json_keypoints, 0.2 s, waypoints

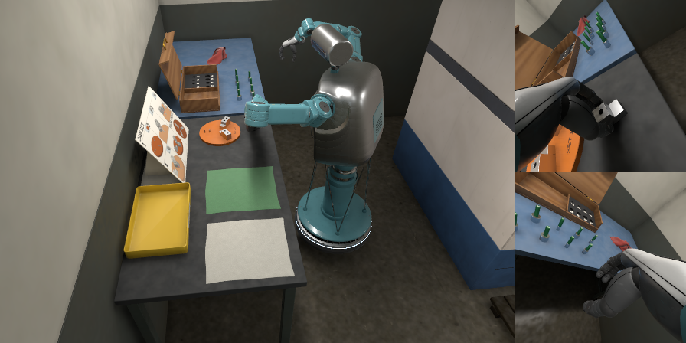R 500 -327 169, 1 0 -100, 100 1 1, 52, tips 15 13 124, 21 80 125, 4 80 125. L 464 179 19, 0 -1 -100, -82 57 0, 23, tips 15 -27 124, 21 -64 125, 4 -66 125. Base. Camera -285 1509 1089, 35 -65 -67, -88 -47 -1
{"right": {"points": [499.3, -326.9, 289.1, 464.4, -327.3, 168.8, 536.2, -326.7, 169.4], "thumb": [15.3, 13.2, 124.0], "index": [21.1, 80.0, 125.2], "middle": [4.2, 80.1, 124.8]}, "left": {"points": [464.8, 179.3, 138.7, 446.5, 190.9, 18.7, 482.0, 166.4, 18.7], "thumb": [15.0, -26.9, 124.3], "index": [20.9, -64.4, 125.4], "middle": [4.1, -65.5, 124.7]}, "base": [0.0, 0.0, 0.000]}

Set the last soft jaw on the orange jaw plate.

{"right": {"points": [499.3, -326.9, 289.1, 464.3, -327.3, 168.8, 536.3, -326.7, 169.4], "thumb": [14.7, 13.1, 123.8], "index": [21.1, 80.2, 125.2], "middle": [4.2, 80.3, 124.9]}, "left": {"points": [464.8, 179.3, 140.7, 452.5, 186.7, 20.7, 476.0, 170.6, 20.7], "thumb": [17.1, -43.8, 119.6], "index": [20.4, -53.3, 121.6], "middle": [4.2, -60.5, 123.0]}, "base": [-0.1, -0.2, 0.000]}
